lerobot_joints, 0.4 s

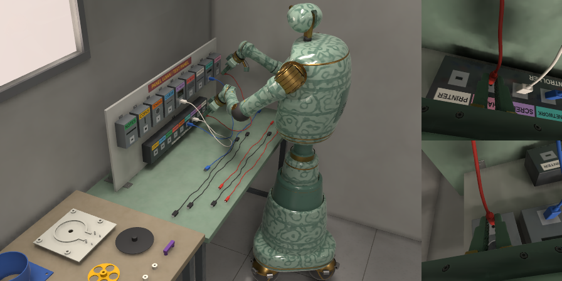R joints 34 27 -21 109 56 -110 63, 563 -259 258, 64 -2 -77, 2 100 -1, 12. L joints 47 0 -68 67 26 -81 89, 568 -26 95, 66 -1 -75, 1 100 0, 12. Torso joints 421. Base. Camera -436 2041 1290, 37 -78 -51, -90 -43 0
{"right_j1.pos": 33.9, "right_j2.pos": 27.1, "right_j3.pos": -20.7, "right_j4.pos": 109.4, "right_j5.pos": 55.6, "right_j6.pos": -109.5, "right_j7.pos": 62.5, "right_grip.pos": 11, "left_j1.pos": 47.4, "left_j2.pos": -0.4, "left_j3.pos": -67.7, "left_j4.pos": 67.2, "left_j5.pos": 25.6, "left_j6.pos": -80.7, "left_j7.pos": 89.3, "left_grip.pos": 11, "t1.pos": 421.2, "forward.pos": 0.0, "left.pos": 0.0, "turn_left.pos": 0.0}

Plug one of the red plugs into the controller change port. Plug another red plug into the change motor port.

{"right_j1.pos": 35.4, "right_j2.pos": 27.0, "right_j3.pos": -20.4, "right_j4.pos": 107.2, "right_j5.pos": 56.2, "right_j6.pos": -108.7, "right_j7.pos": 61.3, "right_grip.pos": 0, "left_j1.pos": 48.3, "left_j2.pos": -0.2, "left_j3.pos": -67.7, "left_j4.pos": 65.5, "left_j5.pos": 26.1, "left_j6.pos": -78.3, "left_j7.pos": 87.3, "left_grip.pos": 0, "t1.pos": 421.2, "forward.pos": 0.0, "left.pos": 0.0, "turn_left.pos": 0.0}
